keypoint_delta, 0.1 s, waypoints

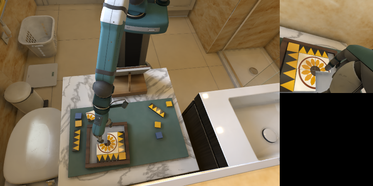R -84 749 210, 17 99 -1, -41 6 -91, 39, tips 15 10 124, 15 84 125, 6 43 74. Base. Camera 822, 8 87 49, 100 -9 0

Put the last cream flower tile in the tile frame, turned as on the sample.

R441503574528494461508494483t500500500i500501500m500500500 B500500500
